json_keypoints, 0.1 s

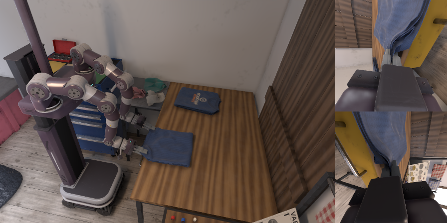R 524 -102 834, 92 7 -38, 38 3 93, 8. L 523 108 834, 93 -6 -37, -37 2 -93, 8. Base. Camera 793 -916 1865, -13 76 -64, 98 19 3
{"right": {"points": [413.7, -110.8, 879.6, 519.0, -102.3, 820.9, 529.8, -101.4, 847.2]}, "left": {"points": [411.6, 115.5, 879.0, 517.4, 108.3, 821.0, 528.0, 107.8, 847.4]}, "base": [0.0, 0.0, 0.000]}

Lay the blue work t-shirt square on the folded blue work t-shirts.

{"right": {"points": [414.6, -111.9, 883.6, 521.0, -103.1, 827.9, 528.8, -102.5, 846.4]}, "left": {"points": [413.0, 116.4, 883.1, 518.9, 108.4, 825.9, 528.3, 107.8, 848.7]}}
